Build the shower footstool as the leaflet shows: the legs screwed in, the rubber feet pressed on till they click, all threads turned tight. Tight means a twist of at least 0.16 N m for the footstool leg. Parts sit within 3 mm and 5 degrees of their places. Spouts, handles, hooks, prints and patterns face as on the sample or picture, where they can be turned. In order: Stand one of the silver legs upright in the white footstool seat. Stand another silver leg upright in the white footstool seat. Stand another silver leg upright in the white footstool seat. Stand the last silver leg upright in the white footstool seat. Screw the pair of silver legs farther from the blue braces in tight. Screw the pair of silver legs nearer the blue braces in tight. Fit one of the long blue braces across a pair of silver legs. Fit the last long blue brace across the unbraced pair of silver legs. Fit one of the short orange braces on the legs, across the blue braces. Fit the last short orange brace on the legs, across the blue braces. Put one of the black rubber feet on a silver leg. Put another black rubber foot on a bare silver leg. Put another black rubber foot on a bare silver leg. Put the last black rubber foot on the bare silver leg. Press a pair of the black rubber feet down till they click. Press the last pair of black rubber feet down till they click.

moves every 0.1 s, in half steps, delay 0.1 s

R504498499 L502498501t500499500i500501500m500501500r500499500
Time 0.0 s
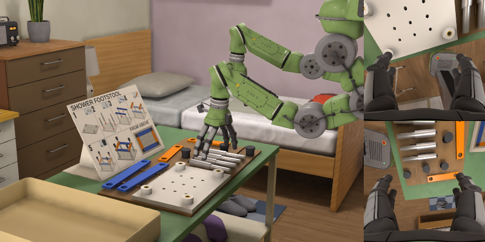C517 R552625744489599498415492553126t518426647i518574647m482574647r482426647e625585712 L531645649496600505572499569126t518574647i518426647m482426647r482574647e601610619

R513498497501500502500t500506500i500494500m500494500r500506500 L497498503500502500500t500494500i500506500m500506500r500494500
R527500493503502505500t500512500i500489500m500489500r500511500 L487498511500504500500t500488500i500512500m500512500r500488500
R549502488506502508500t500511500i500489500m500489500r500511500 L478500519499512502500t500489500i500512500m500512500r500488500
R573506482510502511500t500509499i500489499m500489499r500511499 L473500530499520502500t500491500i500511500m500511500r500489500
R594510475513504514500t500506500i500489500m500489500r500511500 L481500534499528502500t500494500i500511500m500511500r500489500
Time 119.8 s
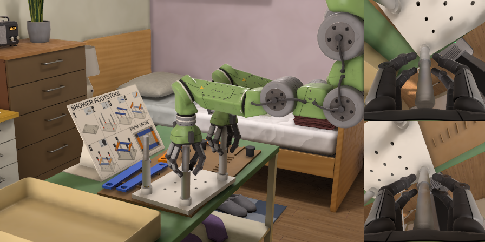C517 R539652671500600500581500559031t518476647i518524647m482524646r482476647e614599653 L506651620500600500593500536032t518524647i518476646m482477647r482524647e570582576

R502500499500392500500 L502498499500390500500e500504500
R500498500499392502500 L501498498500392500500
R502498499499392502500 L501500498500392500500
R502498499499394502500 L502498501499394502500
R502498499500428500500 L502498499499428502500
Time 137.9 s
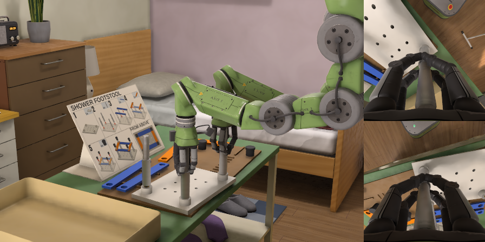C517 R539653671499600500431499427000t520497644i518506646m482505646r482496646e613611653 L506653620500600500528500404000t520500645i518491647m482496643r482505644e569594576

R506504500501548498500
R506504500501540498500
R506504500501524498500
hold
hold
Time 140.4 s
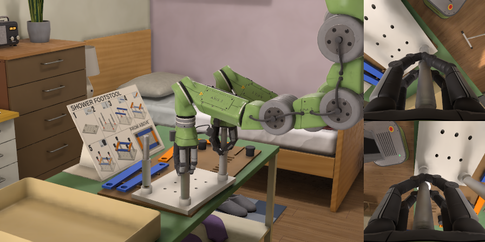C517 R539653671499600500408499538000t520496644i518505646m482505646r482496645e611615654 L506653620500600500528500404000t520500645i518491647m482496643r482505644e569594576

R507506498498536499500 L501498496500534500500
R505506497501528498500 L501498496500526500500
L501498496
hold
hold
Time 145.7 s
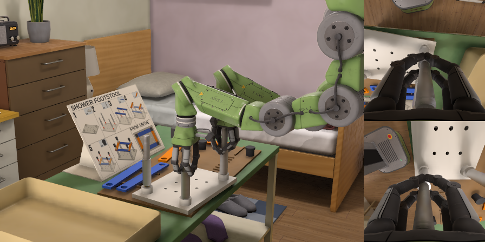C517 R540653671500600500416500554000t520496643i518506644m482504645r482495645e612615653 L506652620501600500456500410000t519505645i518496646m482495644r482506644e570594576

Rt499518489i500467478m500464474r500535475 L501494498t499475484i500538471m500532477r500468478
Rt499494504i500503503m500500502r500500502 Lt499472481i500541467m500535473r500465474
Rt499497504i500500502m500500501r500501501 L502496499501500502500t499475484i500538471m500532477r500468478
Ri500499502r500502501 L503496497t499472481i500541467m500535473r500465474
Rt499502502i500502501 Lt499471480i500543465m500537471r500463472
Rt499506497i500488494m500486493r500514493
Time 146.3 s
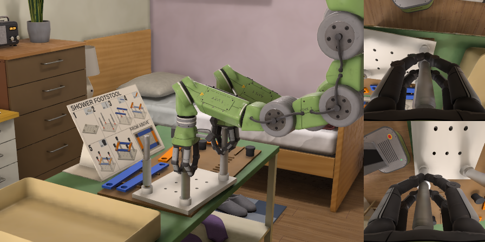C517 R540653671500600500416500554000t520494646i518508647m482506647r482493647e611615654 L506652620500600500456500410000t519505645i518496646m482495644r482506644e570595576

Rt498518489i500471482m500469480r500530481
R502500499500516500500t498527480i500458468m500456465r500542466 L501494498500514500500
R502500499500542500500t498527480i500458466m500456463r500543464 L501494498500540500500
R502498499500546500500t499527480i500458466 L502494499499546502500
R502498501500526500500i500459467 L502494499499528502500i500544464
Rr500541466
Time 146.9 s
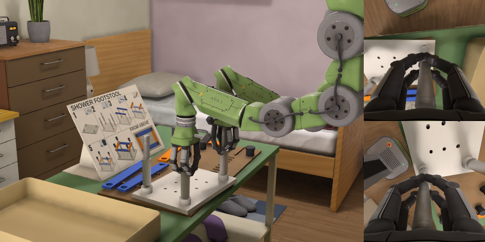C517 R540653670500600500429500571000t520496645i518505645m482505646r482496645e611616654 L506652620500600500439500421000t520504645i518495646m482497643r482507644e570595576

Rt498528480 L503496497
hold
L503496497500512500500
L503496497500530500500
L503496497500534500500
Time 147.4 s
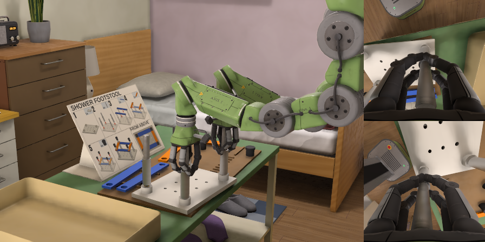C517 R540653671500600500431500573000t520495645i518504645m482505646r482496645e611616654 L506652620500600500434500425000t520503644i518494646m482498643r482507644e569595576

L503496497501522502500i500545463
Lr500461471
L503496497500502500500
hold
hold
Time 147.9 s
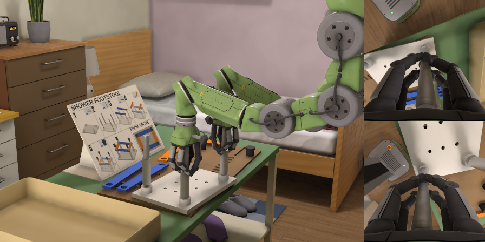C517 R540653670500600500431500573000t520496645i518504645m482505646r482496645e611616654 L506652620500600500424500435000t520502644i518494647m482498643r482507644e570596576

R504502501t498525484i500465473m500460469r500537471 L503500497t498477484i500541468m500530476r500465475
R504506501t499508494i500484489m500481487r500517488 L503504497t499494494i500520486m500511491r500483490
R504506501t499487501i500511500m500509499r500489500 Lt499515501i500492498m500486502r500508501
Rt499480502i500521502m500520500r500478501 Lt499523502i500481500m500476503r500517502
Ri500524503r500477503 Lt499522504m500475505r500517503
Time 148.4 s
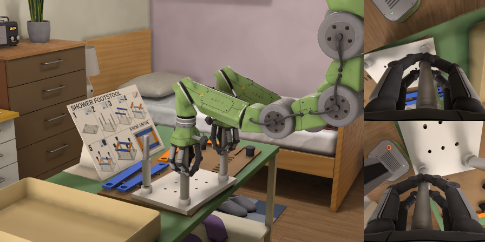C517 R540654670500600500432500573000t520490644i518505643m482509645r482496643e611616654 L506653620500600500424500436000t520507643i518492645m482495643r482509644e570596576

Rt499487501i500527504r500474504 Lt499515502i500484502m500480503r500516503
Rt499496500i500510501r500489501 Lt499504501i500494501m500493501r500506501
Ri500501500r500498500 Lm500499500
Rr500502500 Lm500502500
Ri500497500r500503500
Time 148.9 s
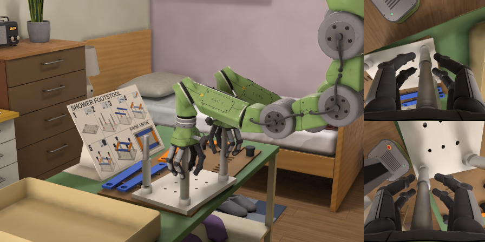C517 R540654671500600500432500573038t518474646i518528647m482525646r482472647e611616654 L506653620500600500423500436036t518526647i518474647m482473647r482526647e570596576

R501498498 L502502501
L502502501
hold
hold
R500484500500498500500 L502484499
R500464500500494500500 L502466499
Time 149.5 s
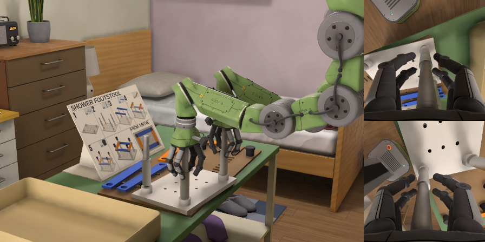C517 R540654671500600500432500573035t518474646i518526647m482525646r482474647e611616654 L506653620500600500423500436036t518526647i518474647m482474647r482526647e570596576

R502440499500490500500 L502440499
R502418499502488501500 L502418499
R502402499501488504500 L502404499
R502398501502488509500 L502400499
R499404504506490516500e513440497 L501400498e490468506
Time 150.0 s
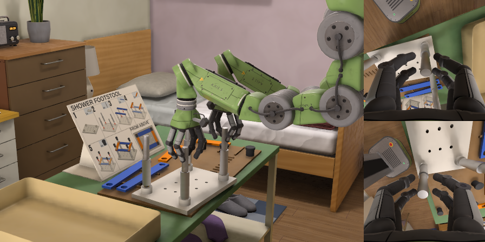C517 R540637671499600500426499567035t518474646i518526647m482525646r482474647e611603654 L506636620500600500423500436036t518526647i518474647m482474647r482526647e569589577

R498416506508494523500 L501408498
R498430508509498529500 L500430500
R498444508508500533500 L502456501
R500452508508502533500 L502478499e502460499
R500456508508504531500 Le505470497
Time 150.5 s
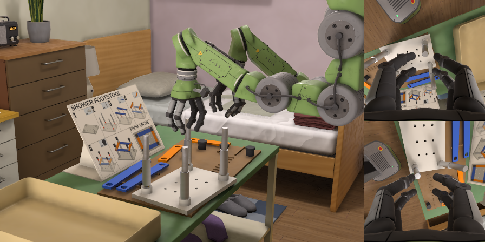C517 R539618672480598506424481563035t518474646i518526647m482525646r482474647e616598653 L506617620500600500423500436036t518526647i518474647m482474647r482526647e566578578

R500466506506502522500e529502493 Le501492498
R501480502504502516500
R500488500
R502498499501500502500
hold
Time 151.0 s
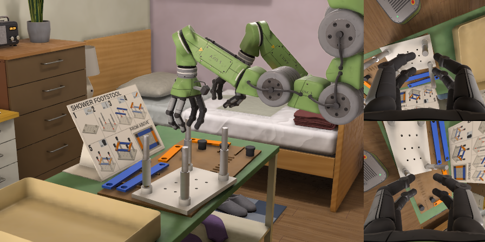C517 R538609674459591511432462563035t518474646i518526647m482525646r482474647e621601651 L506615620500600500423500436036t518526647i518474647m482474647r482526647e567575578

R501500498
hold
B507504500
B518510501
B530517501
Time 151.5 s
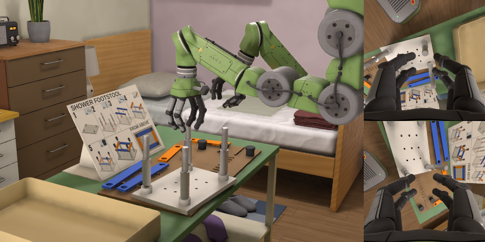C517 R538609674459590511432461562035t518474646i518526647m482525646r482474647e620601651 L506615620500600500423500436036t518526647i518474647m482474647r482526647e566575578

B539523501
B545527501
B548528502
B546526502
B541523501
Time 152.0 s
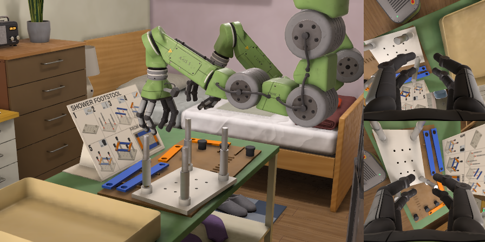C517 R513609667459591511432462562035t518474646i518526647m482525646r482474647e597601645 L482615613500600500423500436036t518526647i518474647m482474647r482526647e543575571

B532518500
B521512500
hold
hold
hold
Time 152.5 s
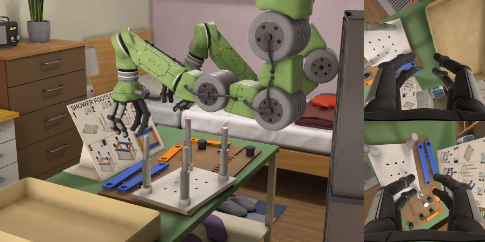C517 R496609662459591511431462562035t518474646i518526647m482525646r482474647e581601640 L465615608500600500424501436036t518526647i518474647m482474647r482526647e527575567

hold
hold
hold
hold
hold
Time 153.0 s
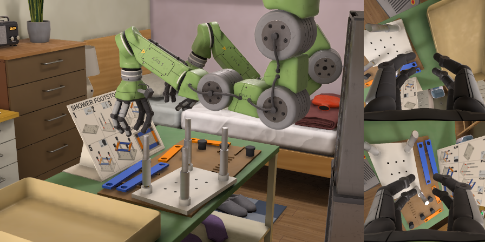C517 R498609663459590511432461562035t518474646i518526647m482525646r482474647e581601641 L467615609500600500424500436036t518526647i518474647m482474647r482526647e527575567

hold
hold
R507494506501498496500t500502500i500499500m500499500r500501500 L508498510500496500500t500499500i500501500m500501500r500499500
R506492516500494492500t500504499i500494499m500495499r500506499 L508500525500488500500t500495499i500507499m500506499r500494499
R511496530500488484500t500501500i500499500m500499500r500501500 L510500546500480500500t500499500i500501500m500501500r500498500
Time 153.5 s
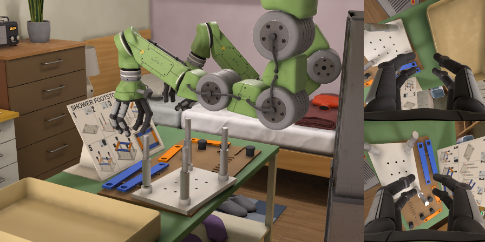C517 R498609663460591511431462561035t518475646i518526647m482525646r482475647e580600641 L467615609500600500424500435035t518526647i518474647m482474647r482526647e527575567

R515502543499484479500 L517502562500474500500
R521514553500480475500 L522502574500468500500i500498500
R526528559500478475500 L524504575501466502500m500499500r500501500
R527538561498478475500 L523510570501466502500
R527544561498480475500 L522518566502466501500
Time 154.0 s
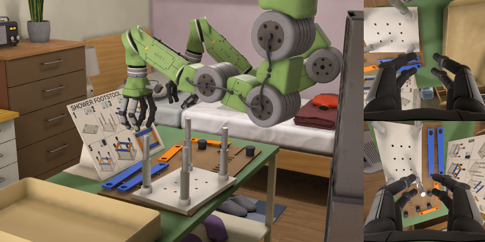C517 R502612675477597506416477549032t518476646i518524646m482524646r482476646e577591644 L470616626500600500443500418033t518524647i518476647m482476647r482524647e526572576

R524548558498480475500 L518526558502468501500
R521548553497480479500 L512530547502470501500
R516536540498486483500 L508528531502478501500
R514522524499492489500 L508520517502486501500
R510508511 L507510504
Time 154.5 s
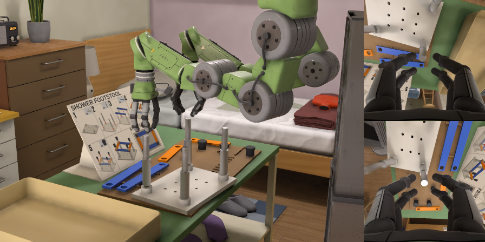C517 R509624690497600500406498534032t518476646i518524646m482524646r482476647e571586649 L474623641500600500467500405033t518524647i518476647m482476646r482524646e525571584

R504500501501498498500 L505502497500498500500
hold
R501498496
hold
hold
